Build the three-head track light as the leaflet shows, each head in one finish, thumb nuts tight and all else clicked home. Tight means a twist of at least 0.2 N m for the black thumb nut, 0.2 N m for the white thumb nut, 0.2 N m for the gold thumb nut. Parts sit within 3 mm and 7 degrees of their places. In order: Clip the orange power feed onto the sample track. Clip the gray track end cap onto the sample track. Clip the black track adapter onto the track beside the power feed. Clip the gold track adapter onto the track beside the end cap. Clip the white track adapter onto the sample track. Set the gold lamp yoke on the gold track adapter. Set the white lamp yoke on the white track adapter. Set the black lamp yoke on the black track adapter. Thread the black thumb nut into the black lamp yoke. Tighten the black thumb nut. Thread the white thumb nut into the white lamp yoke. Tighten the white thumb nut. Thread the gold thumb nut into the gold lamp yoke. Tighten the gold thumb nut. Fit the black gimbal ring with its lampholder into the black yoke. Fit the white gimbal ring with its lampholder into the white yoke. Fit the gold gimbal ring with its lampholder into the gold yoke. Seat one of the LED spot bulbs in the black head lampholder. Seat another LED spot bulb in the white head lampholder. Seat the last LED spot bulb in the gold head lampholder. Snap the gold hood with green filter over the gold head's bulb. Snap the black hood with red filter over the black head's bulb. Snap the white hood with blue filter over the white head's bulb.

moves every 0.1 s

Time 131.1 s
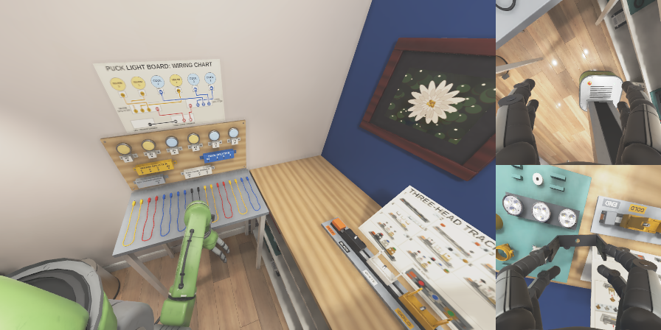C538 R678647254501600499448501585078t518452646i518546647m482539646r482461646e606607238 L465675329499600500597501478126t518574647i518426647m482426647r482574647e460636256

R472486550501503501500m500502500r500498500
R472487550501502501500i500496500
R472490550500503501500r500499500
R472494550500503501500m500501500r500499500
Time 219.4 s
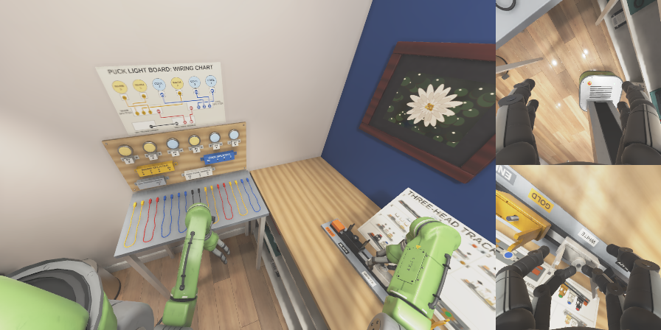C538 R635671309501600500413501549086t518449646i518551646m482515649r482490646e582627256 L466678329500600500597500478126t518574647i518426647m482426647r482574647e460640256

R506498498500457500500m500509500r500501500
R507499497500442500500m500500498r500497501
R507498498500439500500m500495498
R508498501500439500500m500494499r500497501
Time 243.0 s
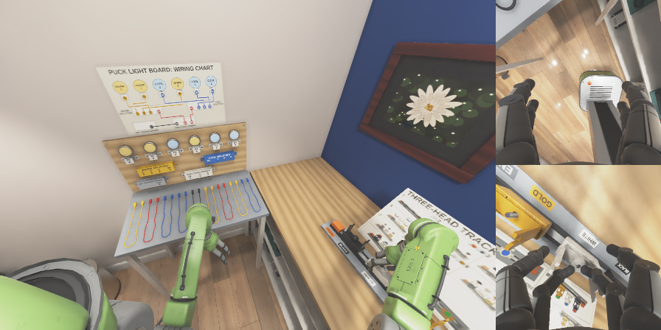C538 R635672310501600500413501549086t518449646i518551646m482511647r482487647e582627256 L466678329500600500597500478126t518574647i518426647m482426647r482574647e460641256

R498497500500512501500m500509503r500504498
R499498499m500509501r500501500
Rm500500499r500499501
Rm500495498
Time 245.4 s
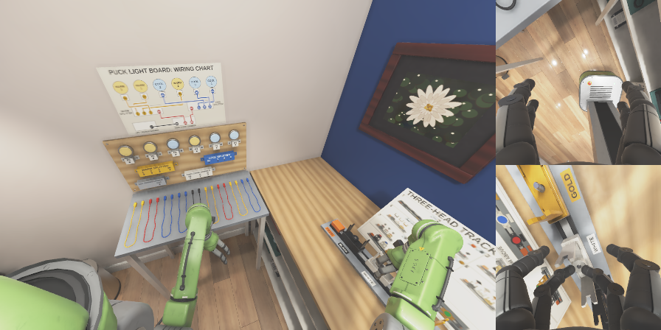C538 R637673309501600501401501514086t518449646i518551646m482512646r482486648e584626256 L466678329500600500597500478126t518574647i518426647m482426647r482574647e461641257

R491504502499552501500m500503503
R495499502499534501500m500504503r500505496
R500497500499505500500m500507502
R504498498500471500500m500508501r500502498
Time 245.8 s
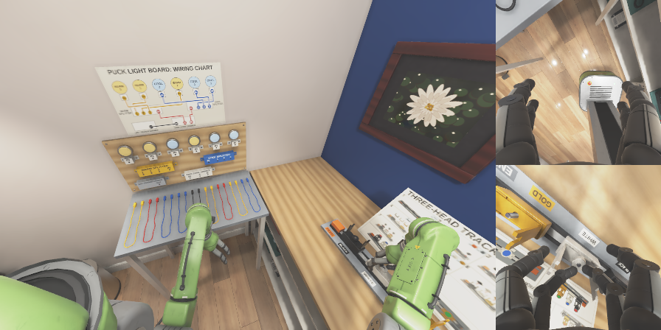C538 R635672309501600500409501542086t518449646i518551646m482514648r482491644e582628256 L465678329500600500597500478126t518574647i518426647m482426647r482574647e460641256

R506498497500448500500m500507499r500498501
R508498497500440500500m500501498r500497502
R508498499500439500500m500496498r500497502
R508499502500439500500m500495499
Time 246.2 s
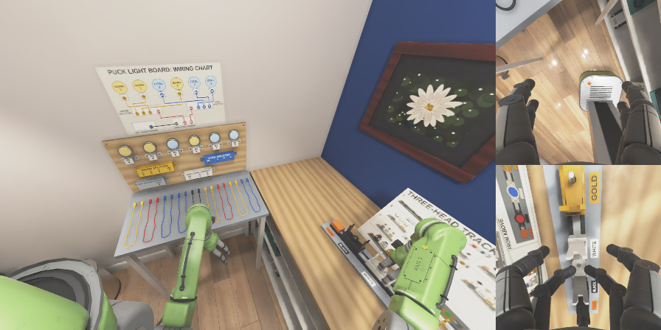C538 R639672309500600500409500459086t518449646i518551646m482516647r482488646e584624256 L466678329500600500597500478126t518574647i518426647m482426647r482574647e460641256

R507499505500439499500m500496500
R506499506501439499500
R503502506501449500500
R501507503500467500500
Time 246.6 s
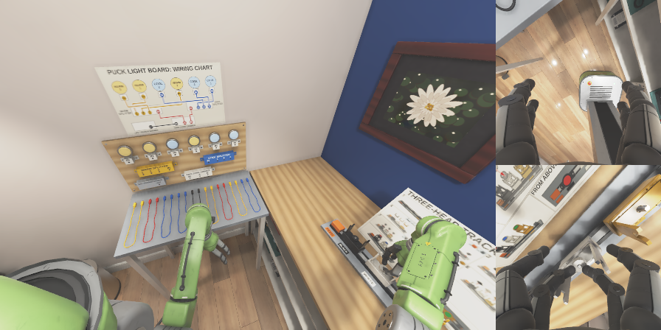C538 R641673312500600500465500406086t518449646i518551646m482513646r482487646e586620258 L465678328500600500597500478126t518574647i518426647m482426647r482574647e460641256

R499508499500497500500
R497506494500531500500
R495506492500554500500m500500501r500499501
R493506492500562500500m500501502
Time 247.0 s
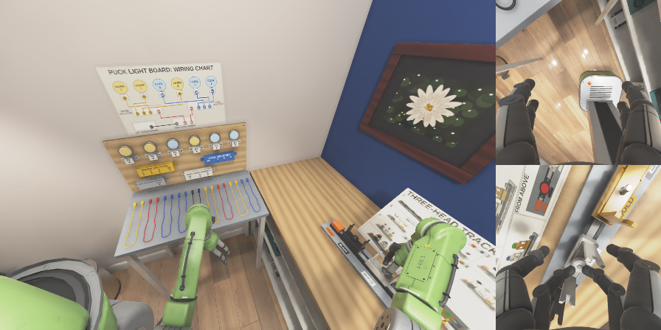C538 R640673311500600501427501432086t518449646i518551646m482513646r482487646e586622258 L466678329500600500597500478126t518574647i518426647m482426647r482574647e460641256

R491506494499563500500r500499502
R490506496499563500500m500501503
R489506498499563500500
R489507500499563501500
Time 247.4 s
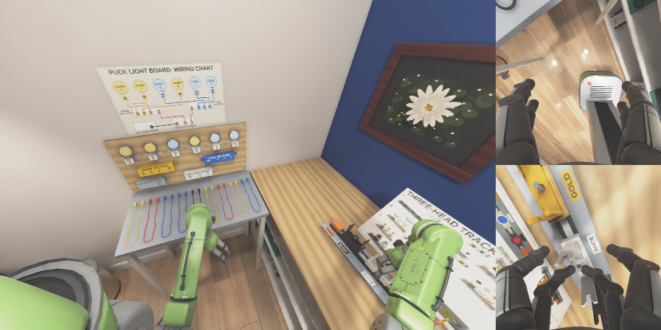C538 R637673310501600501401501514086t518449646i518551646m482512647r482487647e584627256 L466678329500600500597500478126t518574647i518426647m482426647r482574647e461641257

R491504501499552501500
R495500502499534501500
R499497500499504501500m500502499r500501499
R504498497499471501500m500505498r500502497
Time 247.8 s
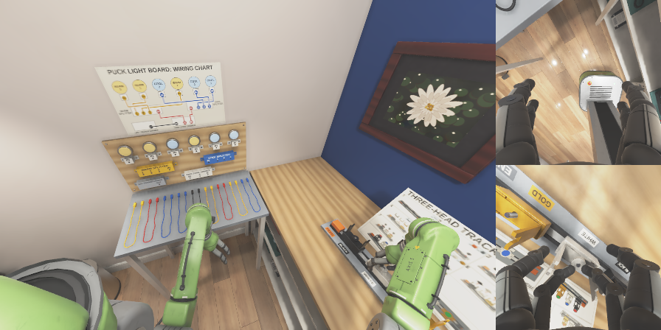C538 R635672309501600500409501542086t518449646i518551646m482512647r482487647e582628256 L465678329500600500597500478126t518574647i518426647m482426647r482574647e460641256

R507498496500448500500m500503498r500501498
R508498497500440500500m500501500r500499500
R507498500500439500500r500499501
R507499503500439500500m500498500
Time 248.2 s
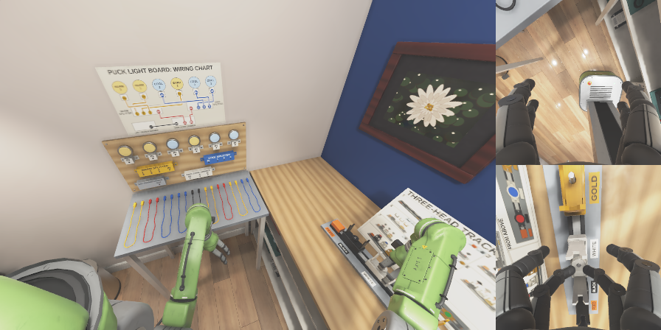C538 R639672309500600500409500459086t518449646i518551646m482514646r482487646e584624256 L466678329500600500597500478126t518574647i518426647m482426647r482574647e460641256

R507500505501439500500
R506499506501439500500m500499500
R504502505501450499500
R502506503501467499500
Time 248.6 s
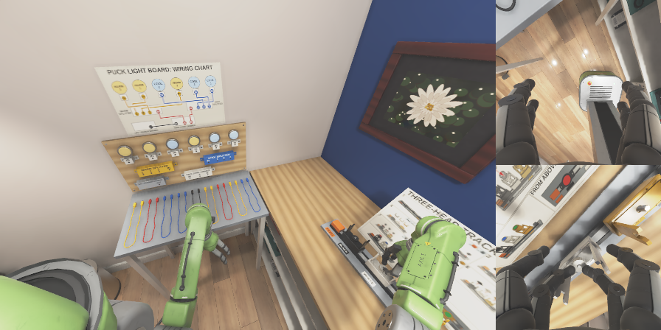C538 R641673312500600501465500406086t518449646i518551646m482513646r482487646e586620258 L465678328500600500597500478126t518574647i518426647m482426647r482574647e460641256

R499507499500497499500
R497506494500531500500m500500501
R494506492500554500500r500499501
R492506492500562500500m500500502
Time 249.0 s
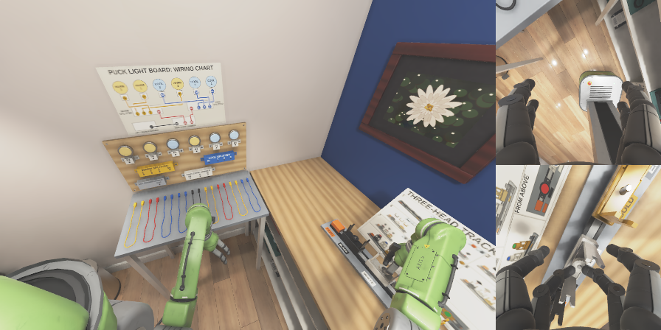C538 R640673311501600501427501432086t518449646i518551646m482512646r482487646e586622258 L466678329500600500597500478126t518574647i518426647m482426647r482574647e460641256

R491506494499563501500m500501503r500499502
R490506495499563501500r500498502
R489506497499562501500m500505503r500497502
R489507499499563501500
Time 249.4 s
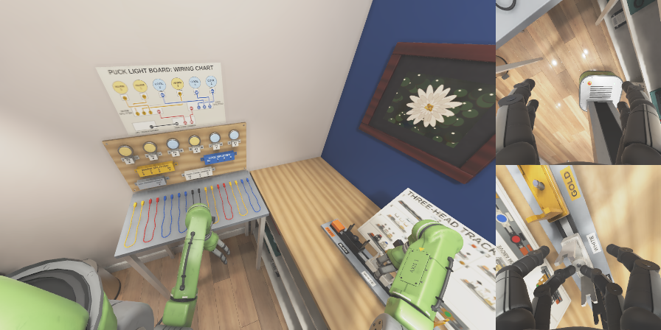C538 R637673309501600501401501514086t518449646i518551646m482510647r482488647e584627256 L466678329500600500597500478126t518574647i518426647m482426647r482574647e461641256

R491504500499553501500
R494499500499534501500
R496497499499518501500m500504499r500499499
R498497499m500506499
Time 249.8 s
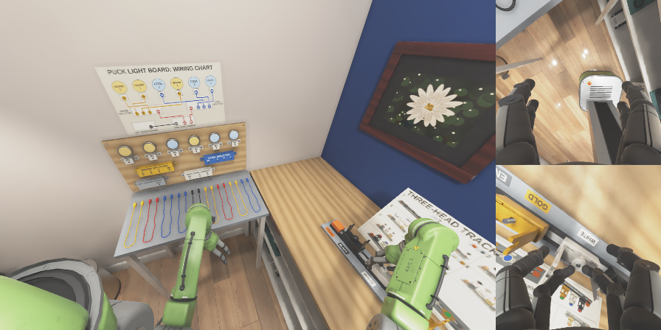C538 R634672309501600500416501555086t518449646i518551646m482513647r482486647e582629256 L465678329500600500597500478126t518574647i518426647m482426647r482574647e460640256

Rm500503498
Rm500501500
Rm500498500
Rm500509500r500489500
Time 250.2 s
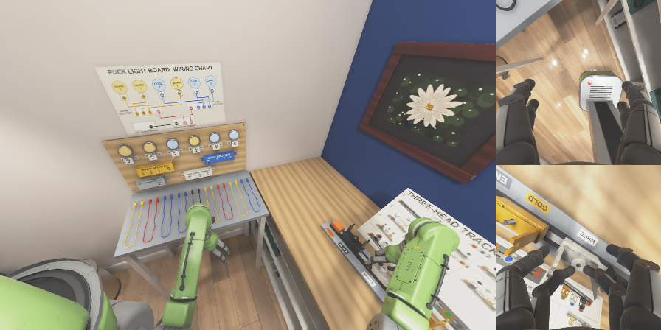C538 R634672309501600500417501555086t518449646i518551646m482515646r482486646e582629256 L466678329500600500597500478126t518574647i518426647m482426647r482574647e460641256

Rm500510500
hold
hold
hold
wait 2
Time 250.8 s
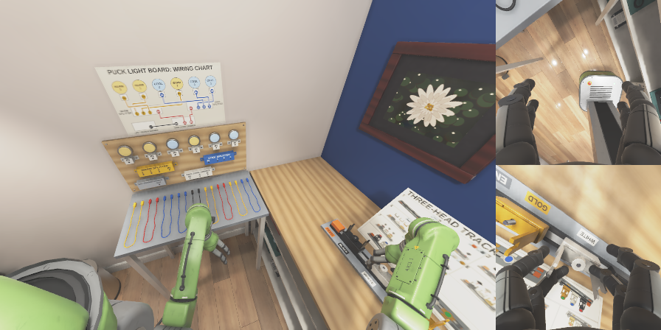C538 R634672309501600500417501555086t518449646i518551646m482525646r482476646e582629256 L465678329500600500597500478126t518574647i518426647m482426647r482574647e460641256

hold
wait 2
R502501498500480500500
R505502497500461500500
R507503497500452500500
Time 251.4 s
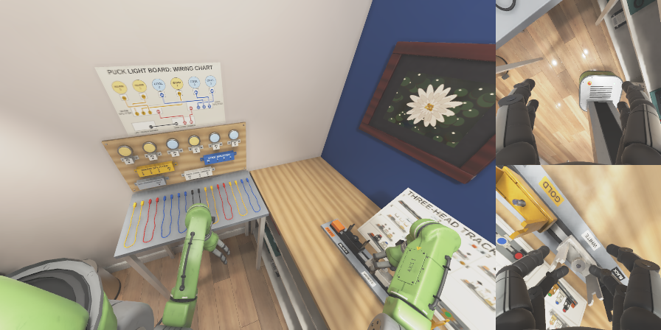C538 R636673309500600500402500522086t518449646i518551646m482525646r482476646e583628256 L466678329500600500597500478126t518574647i518426647m482426647r482574647e460641256

R507503498500451500500
R506503500500451500500
R506503501500452499500
R506502502501452499500
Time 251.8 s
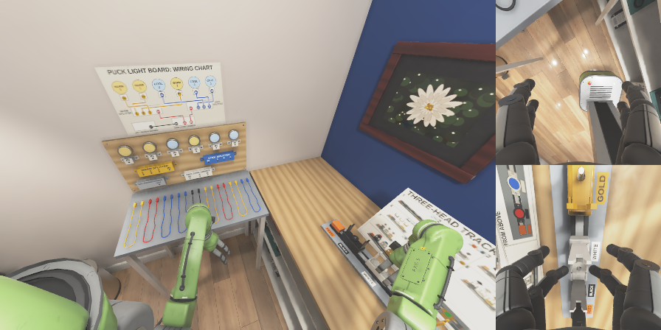C538 R639674309500600500412500453086t518449646i518551646m482525646r482476646e584625256 L465678329500600500597500478126t518574647i518426647m482426647r482574647e460641256

R505502503501451500500
R505502504500451500500
R504502505500455499500
R501501503500471500500
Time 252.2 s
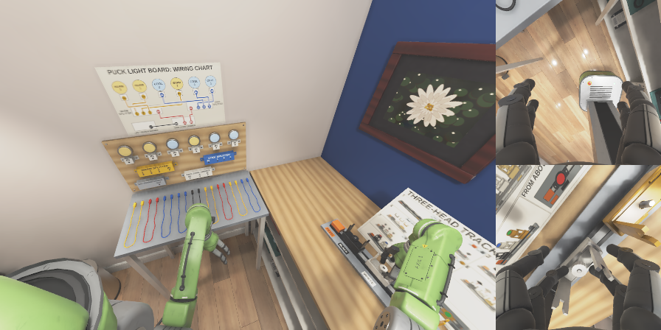C538 R641676311500600500460500408086t518449646i518551646m482525646r482476646e586622258 L465678329500600500597500478126t518574647i518426647m482426647r482574647e460641256

Re499485499
Re498487498
hold
hold
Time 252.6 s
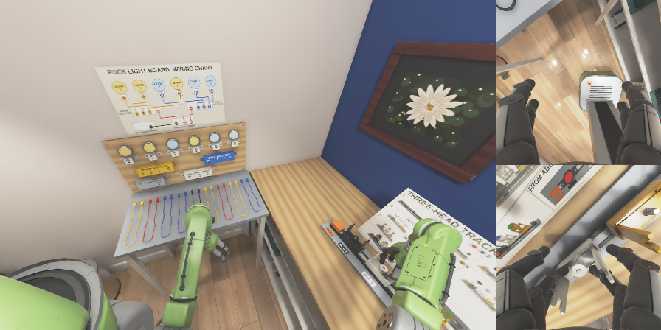C538 R641676311500600500463500407086t518449646i518551646m482525646r482476646e586619258 L465678329500600500597500478126t518574647i518426647m482426647r482574647e460641256

R499499499501500500500m500491500r500510500
Rm500483495r500518494
Rm500482493r500518493
Rm500482493r500518493
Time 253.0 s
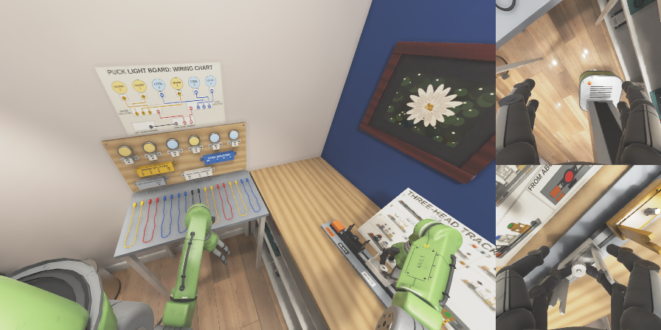C538 R641676311500600501463501407086t518449646i518551646m482518645r482482645e586620257 L465678328500600500597500478126t518574647i518426647m482426647r482574647e460641256

Rm500482493r500517493
hold
hold
Rm500483493
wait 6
R498498497500516500500
R497498495500531500500
R496498495500538500500
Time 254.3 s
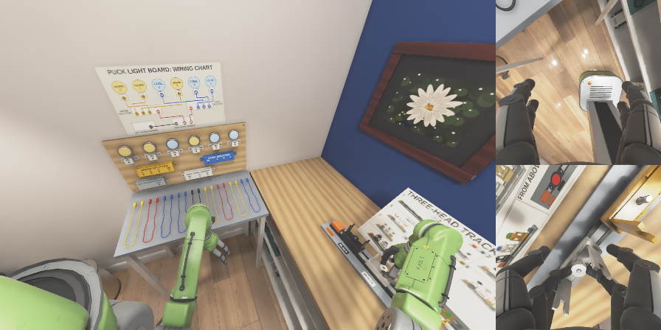C538 R640676311500600501444501417086t518449646i518551646m482518645r482482645e585621257 L465678328500600500597500478126t518574647i518426647m482426647r482574647e460641256

R496498495500538500500
R494498496500538500500
R494499496500539500500
R494499497500539500500
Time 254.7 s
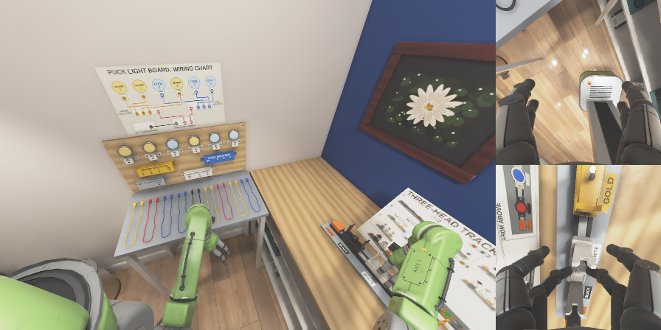C538 R639675309501600500409501459086t518449646i518551646m482519645r482483645e583624255 L465678329500600500597500478126t518574647i518426647m482426647r482574647e460641256

R494499498500538500500
R493499499500538500500
R493499498500539501500
R494499498500539501500
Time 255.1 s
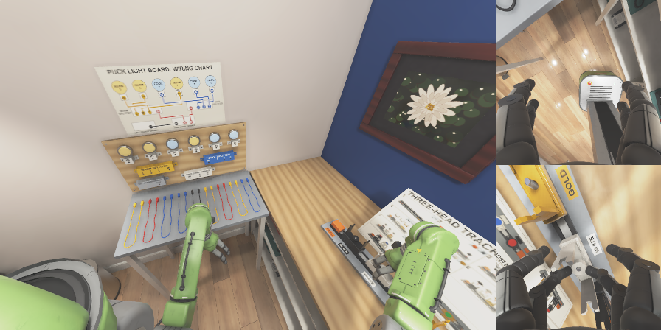C538 R636675309501600500401501513086t518449646i518551646m482518645r482482645e582627254 L465678328500600500597500478126t518574647i518426647m482426647r482574647e460640255

R494499499500536500500
R496499500500523500500
hold
hold
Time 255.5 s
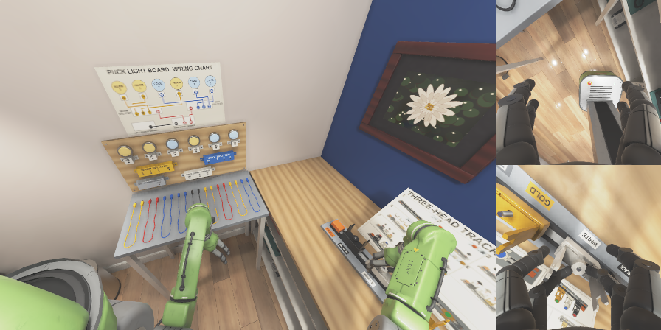C538 R635675309501600500411501546086t518449646i518551646m482518645r482482645e582628255 L465678328500600500597500478126t518574647i518426647m482426647r482574647e460641255

hold
Rm500510500r500490500
Rm500510499r500490499
Rm500510499r500490499
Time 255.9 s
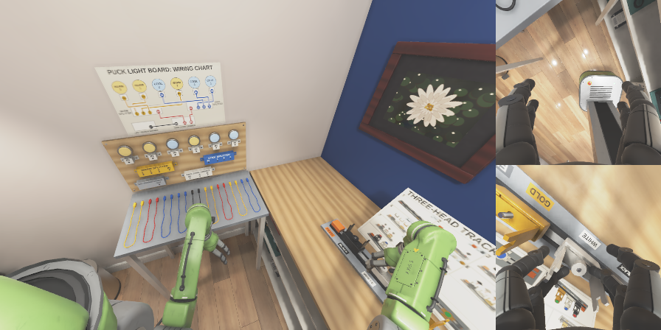C538 R635675309501600500411501546086t518449646i518551646m482525644r482475644e582628255 L465678328500600500597500478126t518574647i518426647m482426647r482574647e460641256

Rm500505500r500495500
Rm500499502r500500502
Rm500497502r500502502
hold
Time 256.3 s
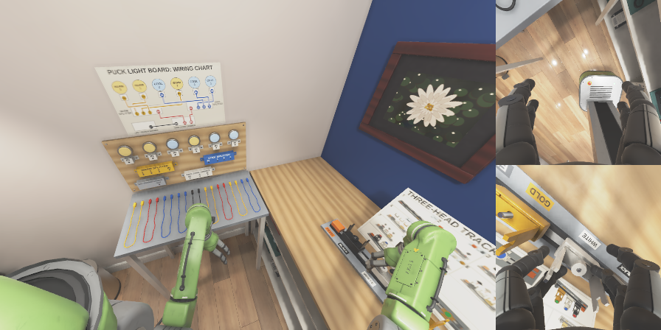C538 R635675309501600500411500546086t518449646i518551646m482526646r482474646e582628255 L465678329500600500597500478126t518574647i518426647m482426647r482574647e460641256

Rm500498501r500502501
hold
hold
Rm500499500
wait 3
R499500499
Re500494501
hold
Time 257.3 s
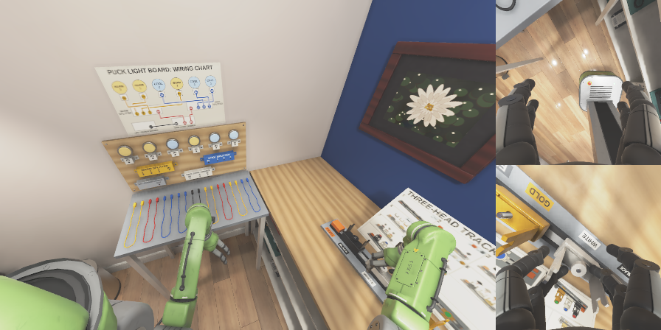C538 R635676309500600500411500546086t518449646i518551646m482525647r482475647e582628255 L465678329500600500597500478126t518574647i518426647m482426647r482574647e460641256

hold
hold
R502499498500482500500
R505499498500464500500
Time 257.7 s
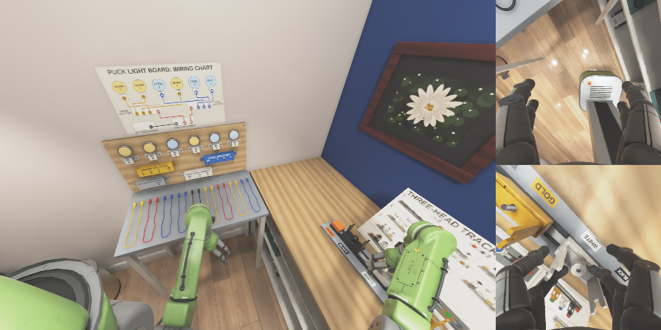C538 R635676309500600500405500530086t518449646i518551646m482525647r482475647e582627255 L466678329500600500597500478126t518574647i518426647m482426647r482574647e460641256

R506499498500456500500
R506499499500456500500
R506499500500456499500
R505499501500458499500
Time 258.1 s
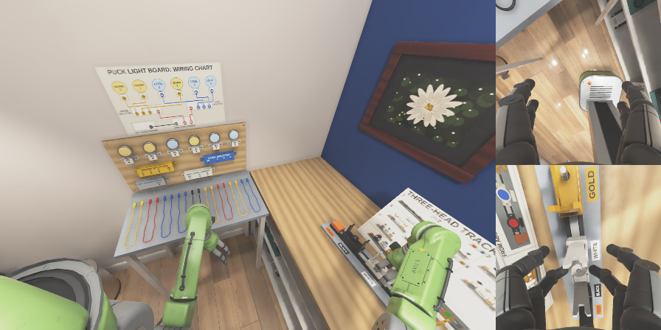C538 R638676309501600500406501467086t518449646i518551646m482525647r482475647e583624255 L465678329500600500597500478126t518574647i518426647m482426647r482574647e460641256

R503499500500473500500
hold
R500499499
hold
Rm500492500r500509500
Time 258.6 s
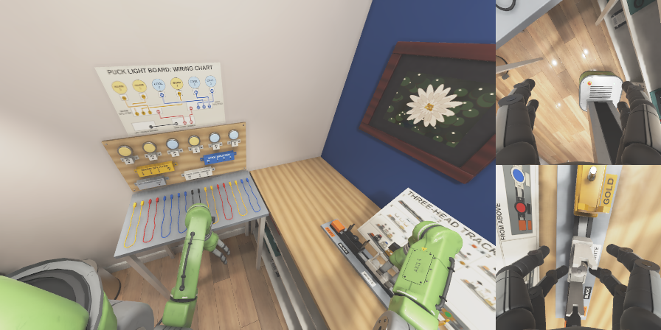C538 R639676309500600500412500452086t518449646i518551646m482525647r482475647e584623256 L465678329500600500597500478126t518574647i518426647m482426647r482574647e460641256

Rm500482494r500518494
Rm500482494r500518494
Rm500482493r500518493
Rr500517493
Rm500482493r500517493
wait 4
